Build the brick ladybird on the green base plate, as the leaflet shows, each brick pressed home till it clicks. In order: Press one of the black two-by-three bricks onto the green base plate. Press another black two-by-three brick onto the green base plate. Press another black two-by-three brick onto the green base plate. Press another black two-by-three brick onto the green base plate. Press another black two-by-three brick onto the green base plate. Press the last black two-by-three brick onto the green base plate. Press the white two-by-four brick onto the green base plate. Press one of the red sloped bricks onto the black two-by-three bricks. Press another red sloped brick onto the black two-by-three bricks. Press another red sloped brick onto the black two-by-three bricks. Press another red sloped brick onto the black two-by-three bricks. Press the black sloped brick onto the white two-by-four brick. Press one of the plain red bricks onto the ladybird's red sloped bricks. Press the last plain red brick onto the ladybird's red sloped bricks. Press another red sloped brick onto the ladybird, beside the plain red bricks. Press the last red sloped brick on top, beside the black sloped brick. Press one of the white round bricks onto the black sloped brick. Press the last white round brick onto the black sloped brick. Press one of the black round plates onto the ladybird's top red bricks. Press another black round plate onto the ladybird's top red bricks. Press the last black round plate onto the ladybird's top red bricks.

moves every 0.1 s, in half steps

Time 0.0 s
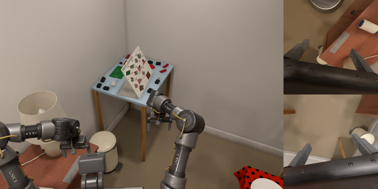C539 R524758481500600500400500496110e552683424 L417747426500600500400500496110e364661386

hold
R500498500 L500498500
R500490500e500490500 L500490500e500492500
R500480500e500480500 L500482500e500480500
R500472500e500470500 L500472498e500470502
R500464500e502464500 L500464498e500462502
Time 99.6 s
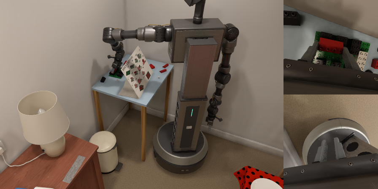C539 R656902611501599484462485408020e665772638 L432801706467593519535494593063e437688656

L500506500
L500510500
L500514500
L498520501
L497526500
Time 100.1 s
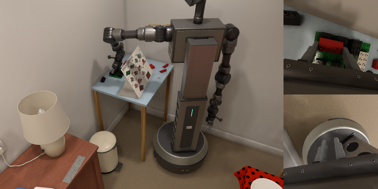C539 R656902611501599484462486408020e665772638 L432802706466592519535494593063e438689657

L497522500
hold
hold
L498512501
L500502500500502497510
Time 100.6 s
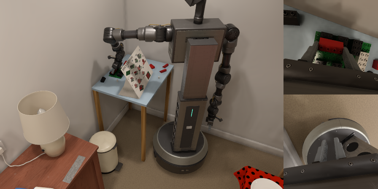C539 R656902611501599484462485408020e665772638 L432803706466592519535494593063e437689657

L500500500500502497509
hold
L502498499
L503494497
L502478499
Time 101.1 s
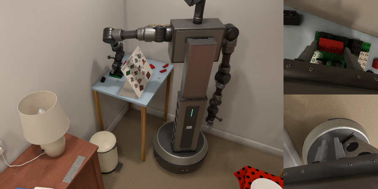C539 R656902611501599484462485408020e665772638 L432803706468593519536493593072e437689655

L502462506500502500500
L519466534499514498500
L542480567496528495500
L562492597495542494500
L572498612495550494460
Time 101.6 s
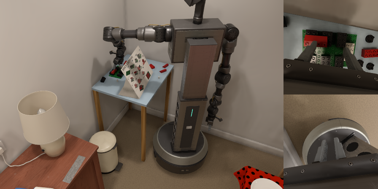C539 R656902611501599484462486408020e665772638 L438796714472594522548494588072e438688660

L576502617492554494460e529506596
L575500615492554494460e537502602
L576498617492554494462e546502606
L579500611492554497500
L595500587490558498500
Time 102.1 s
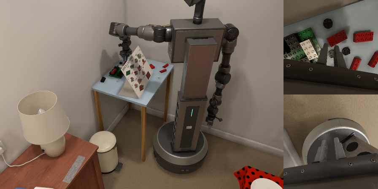C539 R656902611501599484462485408020e666773639 L459796747490597524585495552014e448689686

L615500557490562498500
L628500514490562498500
L632500479490558498500e535490547
Re495498497 L634500459490556501500e534492542
L630498458491554502500e542500546
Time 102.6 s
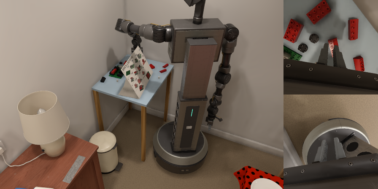C539 R656902611501599484462486408020e666772639 L491796750503598517600497502014e459688701

L631500456491554502500e549502551
L628502456491554502500
L627502455490554503500
L630500455491554505500
L626500453492552506500
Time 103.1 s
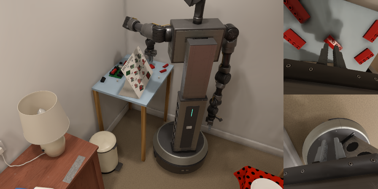C539 R656902611501599484462485408020e666773639 L524797739506600507589498455014e475690715

L620500447492554506500e603502562
L608500426492556506500
L589500411494554508500
L560510417495542507500
L535516439498528504500
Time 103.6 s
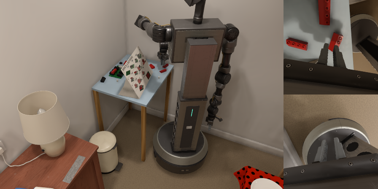C539 R656902611501599484462485408020e666772639 L549797720501600501560500420014e499692727

L512514468498514501500
hold
L500502500
hold
hold
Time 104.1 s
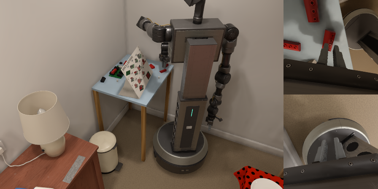C539 R656902611501599484462485408020e666772639 L551799716500600500555500416014e502695728

hold
L498522501
L500542503
L501540502
L503524500
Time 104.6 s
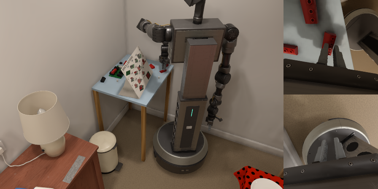C539 R656902611501599484462485408020e666772639 L551805716500600500555500416014e502700727

L502510499
L499504498500500500486
hold
hold
hold
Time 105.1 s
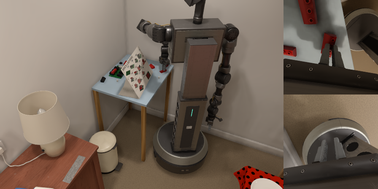C539 R656902611501599484462485408020e666772639 L551807716500600500555500416008e502701727

L500498500
L500486500
L498468501
L490442506500498500500
L472426511500496500500
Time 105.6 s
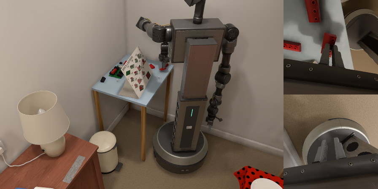C539 R656902611501599484462485408020e666772639 L550798717500600500556500417008e501696727

L433444526500490500500e433438483
L396474539498484501500
L382494543500482500500
L386500542500482500500e393500439
L395500540500484500500
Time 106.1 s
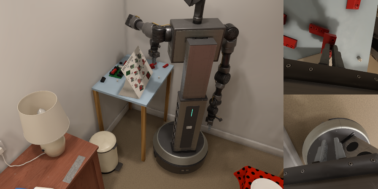C539 R656901611501599484462485408020e665772638 L527793726500600500565500424008e479686718

L399500539500484500500
L405500539501486502500
L405500537501486502500
L401500538500484500500
L399500539500484500500
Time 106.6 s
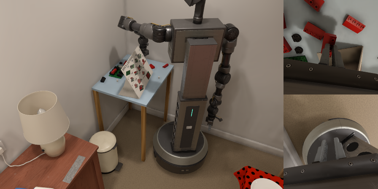C539 R656902611501599484462485408020e665772638 L499793736500600499576499435008e463685706

L396500542500484500500
L392498540501484502500e473504468
Re500500500 L385498522501482502500e468508462
L374500497501480502500e461502452
L372502464500478500500
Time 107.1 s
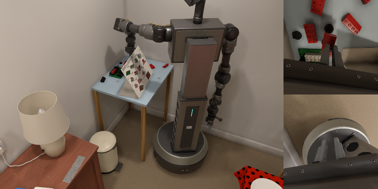C539 R656902611501599484462485408020e665772638 L469793741500600500585500448008e455686697

L376500441500478500500
L385500424500480500500
L394500419500480500500
L411500429498484501500
L433500447498488501500
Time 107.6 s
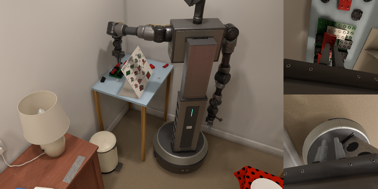C539 R656902611501599484462486408020e665772638 L442793723500600500593500463008e443685677

L464500473
hold
hold
hold
hold
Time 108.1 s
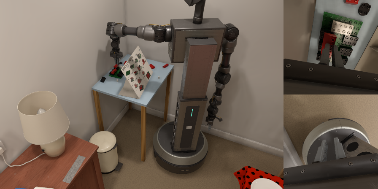C539 R656902611501599484462485408020e665772638 L439793721500600499593500464008e442685674

hold
L503516500
L504530502
L503530500
L500518497501500502500
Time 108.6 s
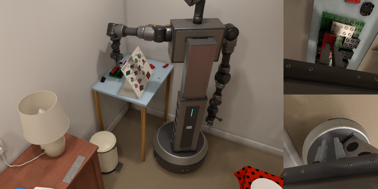C539 R656902611501599484462485408020e665772638 L439798721500600499593500464008e443687675

L499510498
hold
hold
hold
hold
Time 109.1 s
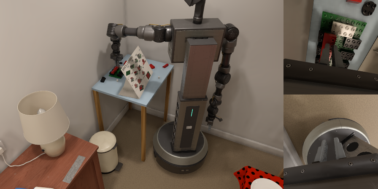C539 R656902611501599484462485408020e665772638 L439799721499600500593500464008e443688675

L500500497
L500502497500500497500
hold
L500504500500500500500
L500504500
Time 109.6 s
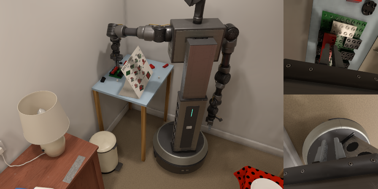C539 R656902611501599484462485408020e665772638 L439799721500600500593500464008e443688675

L500506500
L500512500500500497500
L500520500499500496500
L500528500498500494500
L500534500
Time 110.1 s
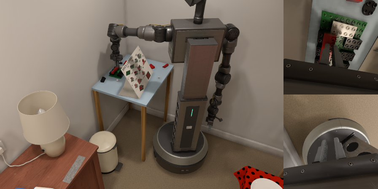C539 R656902611501599484462486408020e665772638 L439800721502600500594498465008e444689676

L499532498
hold
hold
L500516500500502500500
L500502500500502503510
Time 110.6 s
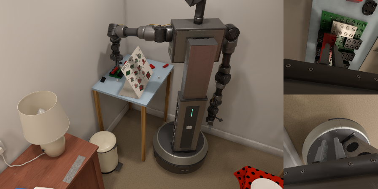C539 R656902611501599484462486408020e665772638 L439800721501600500593499464008e443689676

L500500500500500503506
hold
hold
L503498497
L500490500
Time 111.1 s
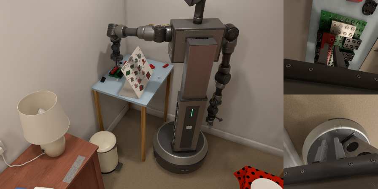C539 R656902611501599484462485408020e665772638 L439800721500600500593500464014e443689676

L505482503500502500500
L530482519500508500500e506484516
L562484539500514500540
L591490557500520500540
L606498565500522500540
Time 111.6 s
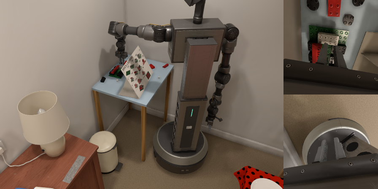C539 R656902611501599484462485408020e665772638 L450796728500600500590500456016e446686681

L611500568500524500540
L611500565500524500540
L603500559500522500531
L597500552500520500500
L604500535500522500500e552500561
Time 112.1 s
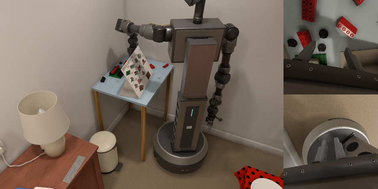C539 R656902611501599484462485408020e665772638 L477797743500600500579500439076e458689700

L615500518500524500500
L622498495500526500500
L627498479500526500500
L627500467500524500500
L621502463499524498500
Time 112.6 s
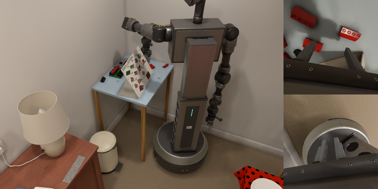C539 R656902611501599484462486408020e665772638 L511796741499600500562500422076e471690712

L597510469499520498500
L568518478500514500500
L535516489e523508515
L512506495
hold
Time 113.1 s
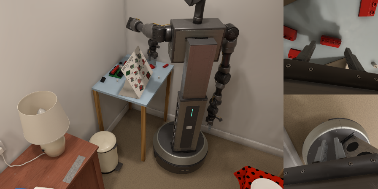C539 R656902611501599484462485408020e665772638 L524799737499600500556500417076e479693718

hold
hold
L500532500
L500560500
L499558498
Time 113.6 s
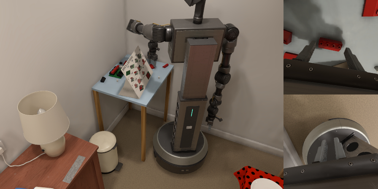C539 R656902611501599484462485408020e665772638 L524807737500600499556500417076e481697718

L498534501502500499475
L498516501
L500506500500500500500
L500500500
L500496500
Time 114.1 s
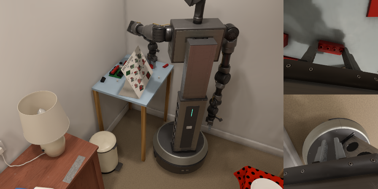C539 R656902611501599484462485408020e665772638 L524810737500600500556500417062e482700717

L500484500
L498468501
L493444501500494500500
L477428504500486500500
L438444511500462500500
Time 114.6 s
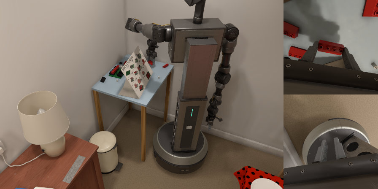C539 R656902611501599484462485408020e665772638 L520797738500600500562500421062e477693716

L399474518499438498500
L375492523499426498500e436488450
L370498524500424500500e443488452
Re503500500 L372500523501424502500
L374500518501422502500
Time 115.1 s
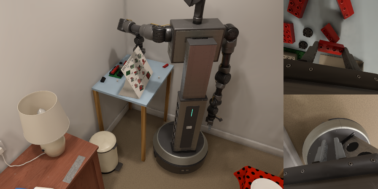C539 R656902611501599484462485409020e666773639 L489796744501600500597499476062e462689704

L378498499500418500500
L383502468500414500500
L397502435501414502500
L415500410500416503500
L429498395498420501500
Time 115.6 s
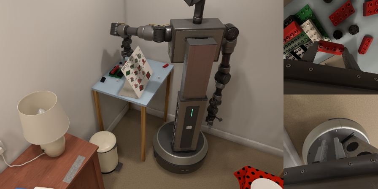C539 R656901611501599484462485408020e665772638 L462796730500600500587500549062e448690686

L435498390500424500500
L436500389500424500500
L438502390500424500500
L450502411500438500500
L463502432499454498500
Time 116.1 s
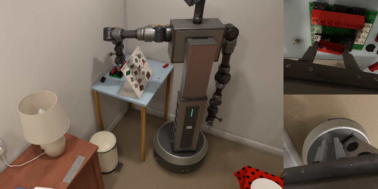C539 R656902611501599484462486408020e665772638 L448796705500600500546500589062e438688659

L480500464499474498500
hold
hold
hold
hold
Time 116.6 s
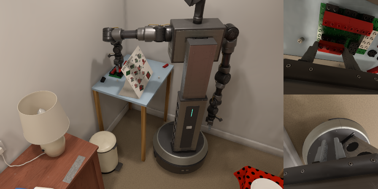C539 R656902611501599484462485408020e665772638 L446796701500600499536500593062e437687655

L498514501
L497528503
L497530503
L498520501
L500510500
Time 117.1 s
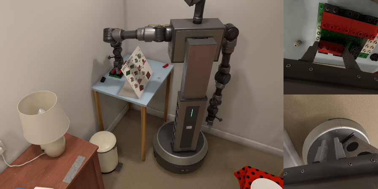C539 R656902611501599484462485408020e665772638 L445801701501600499536500593062e438690657

hold
hold
hold
hold
L499500498501498502500
L500500497
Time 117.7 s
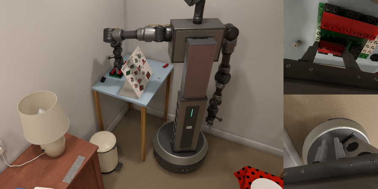C539 R656902611501599484462485408020e665772638 L445802701500600500535500594062e438690657

L500502497
L500504500
L500506500
L501506502
L502510499
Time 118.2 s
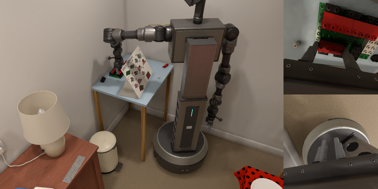C539 R656902611501599484462486408020e665772638 L445802701500600500535500594062e438690657

L502516499
L502524499
L500526500e504506517
L500524500
hold
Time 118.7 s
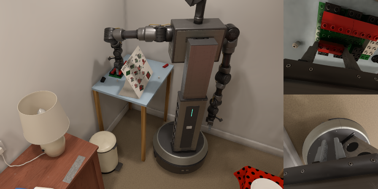C539 R656902611501599484462486408020e665772638 L445803701500600500535500594062e438690659

hold
L500512500
L500502500499500498510
L500500500
hold
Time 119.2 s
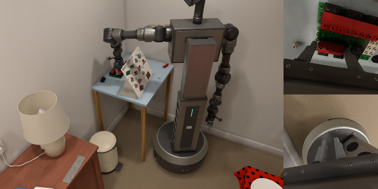C539 R656902611501599484462485409020e666773638 L445804701500600500535500594072e438690658

L502498499500500500500
L502494499
L500478500
L504462507500502500500
L519464531500510500500
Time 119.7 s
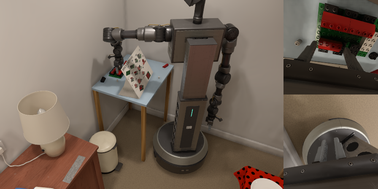C539 R656901611501599484462486408020e666772638 L445798702500600500536500593072e437688657

L538478563500520500500
L555490592500528500500
L565496610500534500460
L568500616498536501460e546512616
L570500616500538500460e556510621
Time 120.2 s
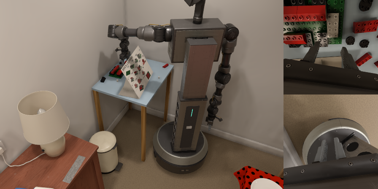C539 R656902611501599484462486408020e665772638 L460797727500600500560500580049e444691677

L572500609500538500460
L580500600500538500472
L598500574500538500500
L614500547500536500500
L599510518500530500500
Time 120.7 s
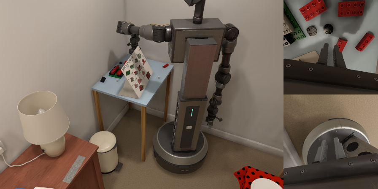C539 R656902611501599484462485408020e666772638 L482797746500600499581500558014e460693701

L569516504500520500500
L536516499
hold
L500502500502500499500
hold
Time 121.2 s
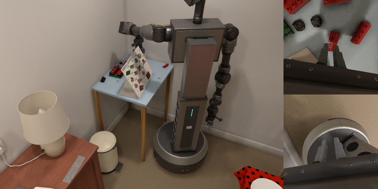C539 R656902611501599484462485408020e666772638 L491799747500600500586500551014e464695705

hold
L498522501
L497542503500502500500
L498542501
L498522501
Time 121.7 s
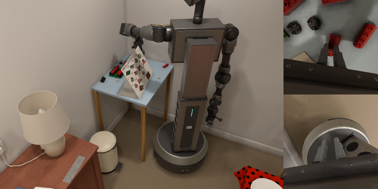C539 R656902611501599484462485408020e666772638 L491805747500600500587500550014e465699705

L500510500
L500504500500500500485
hold
hold
hold
L500498500
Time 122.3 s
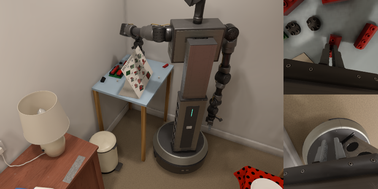C539 R656902611501599484462485408020e666772638 L491807747500600500587500550008e466700705

L500486500
L500468500
L491438502500504500500e483456496
L475422495500514500500
L438440474500536500500
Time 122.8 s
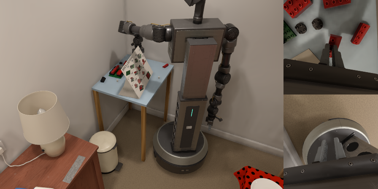C539 R656902611501599484462485408020e665772638 L489796747500600500589499546008e462692703

L404478446498556501500
L396498431500562500500
L404500424500560500500
L404500416500562500500
L403498412500562500500
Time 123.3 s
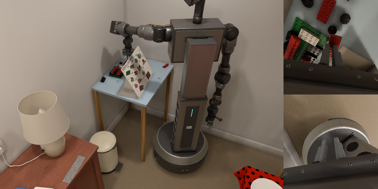C539 R656901611501599484462485408020e665772638 L464793730500600500600500496008e447686684

L414500421500554500500
L430502436498544501500
L461502467498526501500e488490471
hold
L501500502500502500500
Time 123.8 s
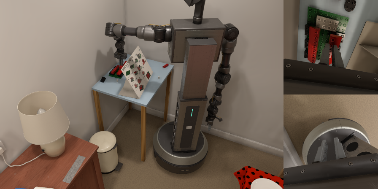C539 R656901611501599484462486408020e665772638 L449793717500600500594500465008e441684671

hold
hold
L503504503
L505508506
L507516505
